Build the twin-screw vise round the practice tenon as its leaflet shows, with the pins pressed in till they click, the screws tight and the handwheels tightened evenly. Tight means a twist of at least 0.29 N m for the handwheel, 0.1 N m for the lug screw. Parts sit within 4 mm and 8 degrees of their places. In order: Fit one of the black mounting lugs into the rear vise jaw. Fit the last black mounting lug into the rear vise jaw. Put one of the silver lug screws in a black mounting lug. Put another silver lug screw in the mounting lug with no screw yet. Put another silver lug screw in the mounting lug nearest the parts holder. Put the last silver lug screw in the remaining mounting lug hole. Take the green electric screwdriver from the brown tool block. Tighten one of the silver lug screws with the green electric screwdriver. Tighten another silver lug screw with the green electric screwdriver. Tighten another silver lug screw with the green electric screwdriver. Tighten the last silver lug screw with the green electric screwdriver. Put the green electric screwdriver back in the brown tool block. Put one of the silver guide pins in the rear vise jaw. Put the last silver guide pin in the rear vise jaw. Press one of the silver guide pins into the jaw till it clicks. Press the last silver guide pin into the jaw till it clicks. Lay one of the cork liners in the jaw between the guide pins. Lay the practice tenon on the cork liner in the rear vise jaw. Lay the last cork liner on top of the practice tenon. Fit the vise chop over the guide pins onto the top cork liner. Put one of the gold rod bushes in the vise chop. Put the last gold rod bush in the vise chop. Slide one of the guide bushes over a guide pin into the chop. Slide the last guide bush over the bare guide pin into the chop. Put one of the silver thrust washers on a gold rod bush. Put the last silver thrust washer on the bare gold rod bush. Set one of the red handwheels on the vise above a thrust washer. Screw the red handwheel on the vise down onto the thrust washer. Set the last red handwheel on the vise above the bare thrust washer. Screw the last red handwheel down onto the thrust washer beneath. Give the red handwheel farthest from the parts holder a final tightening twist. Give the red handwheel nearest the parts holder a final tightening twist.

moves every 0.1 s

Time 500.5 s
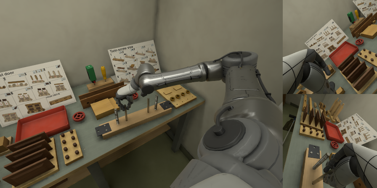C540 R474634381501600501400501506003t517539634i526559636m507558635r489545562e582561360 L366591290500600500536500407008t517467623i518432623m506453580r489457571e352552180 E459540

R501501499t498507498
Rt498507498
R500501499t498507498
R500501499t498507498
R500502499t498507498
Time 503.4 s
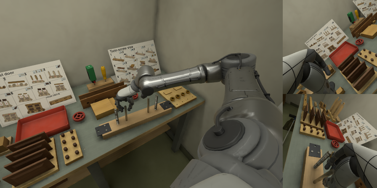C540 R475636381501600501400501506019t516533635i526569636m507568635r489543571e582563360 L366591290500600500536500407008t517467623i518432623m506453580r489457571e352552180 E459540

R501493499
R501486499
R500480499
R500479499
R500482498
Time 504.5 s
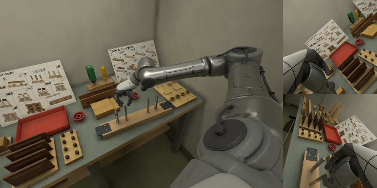C540 R475626381501600501400501506019t516533635i526569636m507568635r489543571e583557359 L366591290500600500536500407008t517467623i518432623m506453580r489457571e352552180 E459540

Rt502514499i502528501m500513504r500499507
Rt508541489i503559490m500547504r498508536
Rt513562472i502567478m499577489r494553558
Rt512554471i500551475m498573478r492601535
Rt507533477i499526482m498544478r493600501
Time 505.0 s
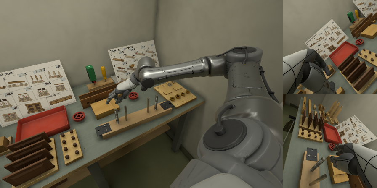C540 R474626381501600501400501506035t528595610i529644615m506650625r482616630e583557360 L366591290500600500536500407008t517467623i518432623m506453580r489457571e352552180 E459540

Rt503511491i500511491r498560479
Ri499500501m499503498
R501499499t499493502i494479516m499476514r501493504
Rt497478497i489444528m499425514r503447519
Rt494458488i491416521m501397478r506403496
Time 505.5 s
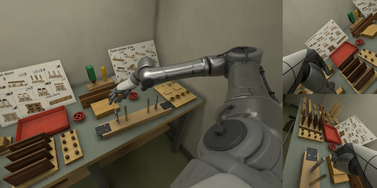C540 R475626381501600501400501506003t528590604i519614634m504606636r483618628e583557360 L366591290500600500536500407008t517467623i518432623m506453580r489457571e352552180 E459540

Rt494452482i496430508m503419449r507409460
Ri501453497m502464451r506447447
Rt499487488i502480496
Rt500496497i501493498
Rt500498499i500497499m500500497r500500493
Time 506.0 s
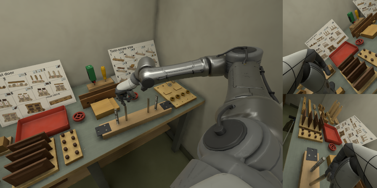C540 R475626381501600501400501506000t523549587i519554635m506547582r490543576e583557359 L366591290500600500536500407008t517467623i518432623m506453580r489457571e352552180 E459540

R500495499
R500488499
R501479499
R501473499500499501500
R502476499499496504500
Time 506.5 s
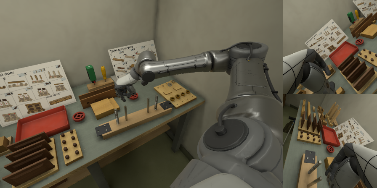C540 R475618381500600501400500505000t522548587i519552634m506547580r489543571e584553359 L366591290500600500536500407008t517467623i518432623m506453580r489457571e352552180 E459540

R502487499497491507500
R502497500495488509500
R502500502495487511500
R503501502495487511500
R503500501495487511500
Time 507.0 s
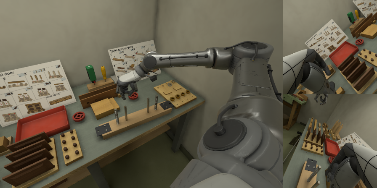C540 R475616381484598492403482484000t522548587i519552634m506547580r489543571e586553358 L366591290500600500536500407008t517467623i518432623m506453580r489457571e352552180 E459540

R502500500495488510500e495514503
R501500500495489509500
R501500500496491507500
R501502500497493506500
R501506499498495504500
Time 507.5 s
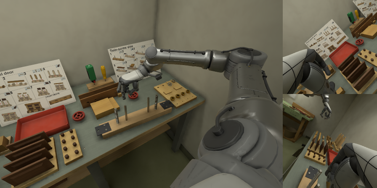C540 R475616381472594482410468471000t522548587i519552634m506547580r489543571e585558358 L366590290500600500536500407008t517467623i518432623m506453580r489457571e352551180 E459540

R501509499
R501508498
hold
R500501499
R500499499
hold
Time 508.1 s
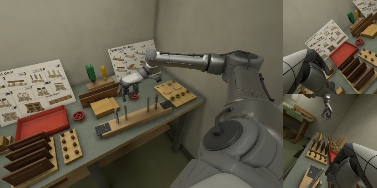C540 R475619381472594481411467470000t522548587i519552634m506547580r489543571e584561359 L366590290500600500536500407008t517467623i518432623m506453580r489457571e352551180 E459540

R501502499
R500509500
R500514500
R500514500
R500511499
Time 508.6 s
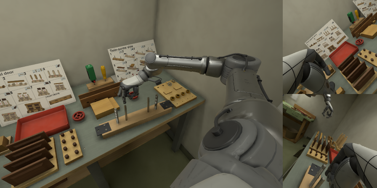C540 R475624382472594481411467470000t522548587i519552634m506547580r489543571e583564359 L366590290500600500536500407008t517467623i518432623m506453580r489457571e352551180 E459540

R500509499
R500506499
hold
R501500499
Ri499503501
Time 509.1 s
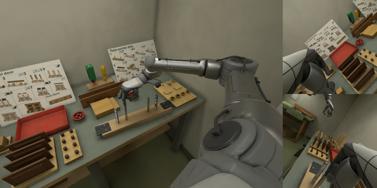C540 R475627382472594481411467470000t522548587i519552634m506547580r489543571e583566359 L366590290500600500536500407008t517467623i518432623m506453580r489457571e352551180 E459540

hold
R500501499
R500503499
R500506499
R500507499
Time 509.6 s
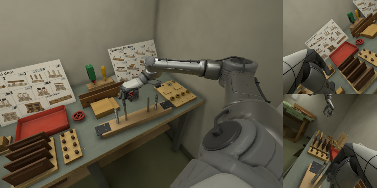C540 R475628382472594481411467470000t522548587i518555635m506547580r489543571e583567359 L366590290500600500536500407008t517467623i518432623m506453580r489457571e352551180 E459540

R500508498i500499500
R501507499
R501507499i500498499
R501509499i501494498
R501509499
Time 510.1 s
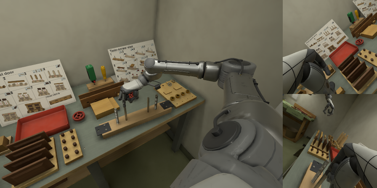C540 R474630382471594481411466470000t522548587i518554635m506547580r489543571e582569359 L366590290500600500536500407008t517467623i518432623m506453580r489457571e351551181 E459540

R501509499i500498499
R501509499i501496499
R501509498
R502510498i500498499
R502511499i500497498
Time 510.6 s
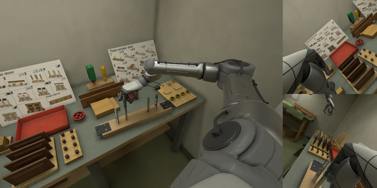C540 R474631383471594481411466470000t522548587i519550634m506547580r489543571e582569360 L365590291500600500536500407008t517467623i518432623m506453580r489457571e351551181 E459540

R502512499
Ri500500499
Ri500497499
Ri500501501
Ri500499500
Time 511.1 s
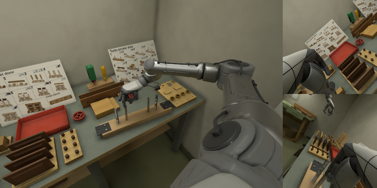C540 R474631383471594481411466470000t522548587i519550633m506547580r489543571e582570360 L365590291500600500536500407008t517467623i518432623m506453580r489457571e351551181 E459540

R501499500i501496499
R502497500i501495498
R501491499i501494498
R502480498i501492497
R504471499i501494498
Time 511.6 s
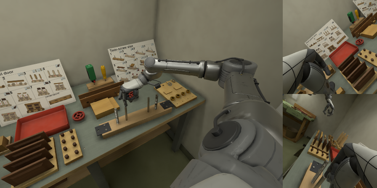C540 R475627382472594481410467470000t522548587i520545632m506547580r489543571e583567358 L366590290500600500536500407008t517467623i518432623m506453580r489457571e352551180 E459540

R508469502i499504502
R518477507
R532488515e510488495
R543497520i500503501e512491493
R546500521e511493493
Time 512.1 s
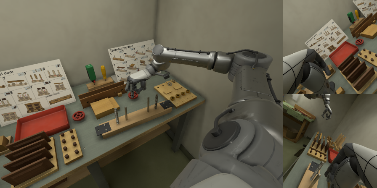C540 R487618388472594481410467470000t522547587i519550634m506547580r489543571e589559356 L366590290500600500536500407008t517467623i518432623m506453580r489457571e352551180 E459540

R543500519i500502501
R538500517499499499500
R532501514
R527503512
R519506508
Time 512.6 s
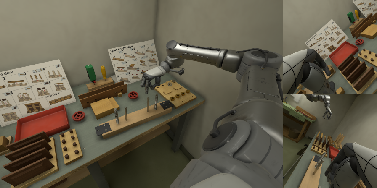C540 R505619396472594480411467470000t522547587i519551634m506547580r489543571e593558353 L366590290500600500536500407008t517467623i518432623m506453580r489457571e351551180 E459540

R511509504
R504508501
R501504499
hold
hold
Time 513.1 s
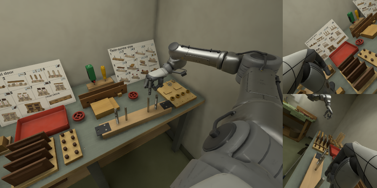C540 R508622398472594480411467470000t522547587i519552634m506547580r489543571e593560353 L366590290500600500536500407008t517467623i518432623m506453580r489457571e351551180 E459540

hold
R498502499
R496506499
R496508498
R498507499
R500506498
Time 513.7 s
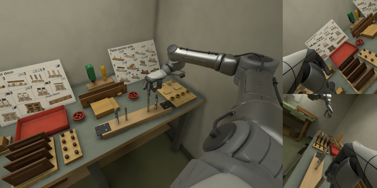C540 R506625398472594480411467470000t522547587i519552634m506547580r489543571e592562353 L366590290500600500536500407008t517467623i518432623m506453580r489457571e352551180 E459540

R501506498
hold
R500501499
hold
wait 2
R500501499i499500500
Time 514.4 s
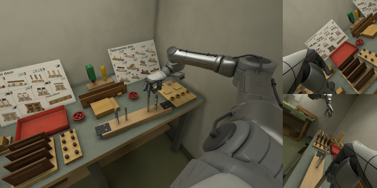C540 R506627398472594480411467470000t522547587i519551634m506547580r489543571e592563353 L366590290500600500536500407008t517467623i518432623m506453580r489457571e351551180 E459540

R500504499
R500507498
R501508498
R500507499i500499500
R501508499
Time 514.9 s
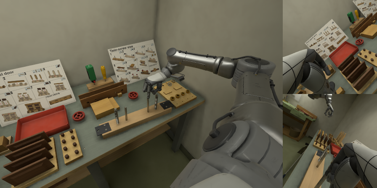C540 R506629398472594480411467470000t522547587i518553635m506547580r489543571e591565354 L366590290500600500536500407008t517467623i518432623m506453580r489457571e351551180 E459540

R500510498
R501511498i500498499
R501512498i500497499
R501513499
R501514499
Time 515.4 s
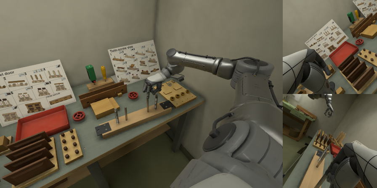C540 R506629399471594480411466470000t522547587i518554635m506547580r489543571e591566355 L365590291500600500536500407008t517467623i518432623m506453580r489457571e351551181 E459540

R501514498i501495499
hold
R502514498i501495498
hold
hold
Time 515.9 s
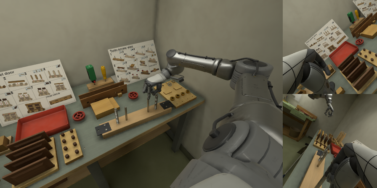C540 R506630399472594480411466470000t522547587i519549634m506547580r489543571e591566354 L365590291500600500536500407008t517467623i518432623m506453580r489457571e351551181 E459540

Ri500497499
hold
R501500500500500500500i500498499
R501498500500500499500i500499500
R501495499
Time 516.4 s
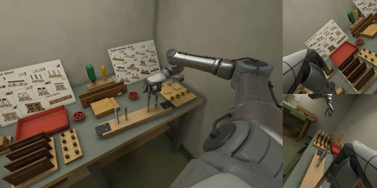C540 R506630398472594480411467470000t522547587i519548633m506547580r489543571e591566354 L365590291500600500536500407008t517467623i518432623m506453580r489457571e351551181 E459540

R501486497
R501479496i500501500
R500479497i500502501
R500484498
R499491499
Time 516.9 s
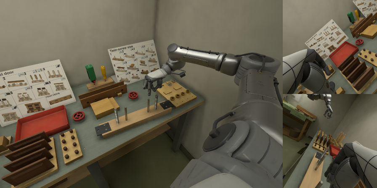C540 R506623398473594480410468470000t522547587i519548633m506547580r489543571e593561353 L366590290500600500536500407008t517467623i518432623m506453580r489457571e351551180 E459540

Ri499502501
Ri499502501
hold
Ri500501500
Rt500501506i499510503m500500504
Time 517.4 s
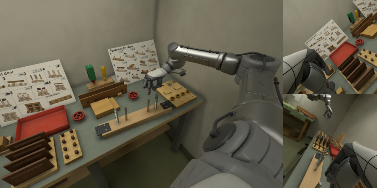C540 R506622398473594480411467470000t522547587i519550634m506547580r489543571e593561353 L366590290500600500536500407008t517467623i518432623m506453580r489457571e351551180 E459540

Rt496492531i499529505m499505523
Rt490467547i502544505m499528546
Rt488448538i504550499m500554548
Rt491453517i505533497m501558530
Rt495471501i503521496
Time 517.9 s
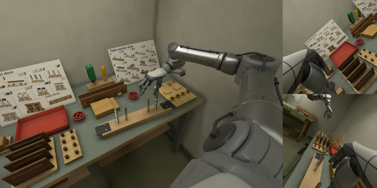C540 R506622398473594480411467470079t511503635i522602638m506595635r489543571e593561353 L366590290500600500536500407008t517467623i518432623m506453580r489457571e351551180 E459540

Rt498487498i504510497m501518500
Rt498486497
R503498500t499491497i502503499m500497500
R502491500t500502499i501499499m500492500
R499482499t502510500i501496499m500489500
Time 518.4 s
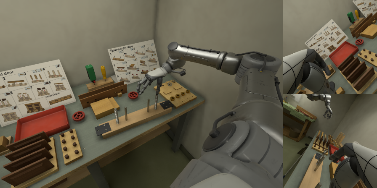C540 R506620398473594480410467470098t509493633i525607636m507608635r489543571e593560353 L366590290500600500536500407008t517467623i518432623m506453580r489457571e351551180 E459540

R494475500501502500500t502511500i500494499m500489500
R489474502501505499500t502511500m500489500
R479484507501511498500t502511500i500495499m500489500e496490504
R471497512502516496500t502511500i500493499m500489500
R465505515502519496500t502511500i500490500m500489500
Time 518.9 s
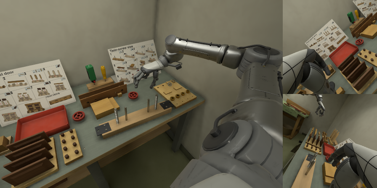C540 R498612401474595485406471482067t512510634i525597635m507590635r489543571e592555354 L366590290500600500536500407008t517467623i518432623m506453580r489457571e351551180 E459540

R464507515503520496500t502511500i500489500m500489500
R464508515503520496500t502510500i500489500m500489500
R464508515502520496500t501509501i500489500m500489500
R464509515501520496500t501508501i500489500m500495500
R463510515501520496500t501507500i500489500m500495500
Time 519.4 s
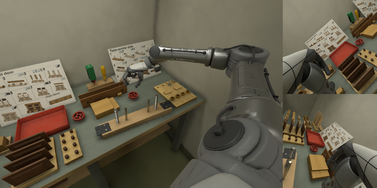C540 R481617410479598495403480514036t514525634i525580635m507574635r489543571e584556359 L366590290500600500536500407008t517467623i518432623m506453580r489457571e352551180 E459540

R463511516501520496500t500503500i500495500
R463512516500520495500t500502500i500495500
R463512516500520495500t500502500i500499500
R463512516500520496500t500507498i500497499m500497499r500500497
R464513516501520496500t500501500i501500500m501500500r499500500
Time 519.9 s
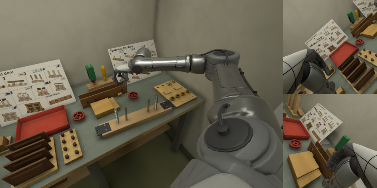C540 R462623419486599499412489547025t515531634i525572635m507571635r489543571e568563366 L366590290500600500536500407008t517467623i518432623m506453580r489457571e352551180 E459540

R463513516501520495500i500499500m500501500r500500501e453524511
R463513516500520495500
R463512516500520495500
R466513515500519495500
R469511514500517496500
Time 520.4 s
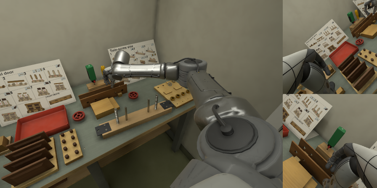C540 R445630428495600500432497574025t515530634i525572635m507572635r489543572e544574369 L366590290500600500536500407008t517467623i518432623m506453580r489457571e352551180 E459540

R473509512500515496500
R478508510501513496500
R484508507501510497500
R490508504501506498500
R496506501
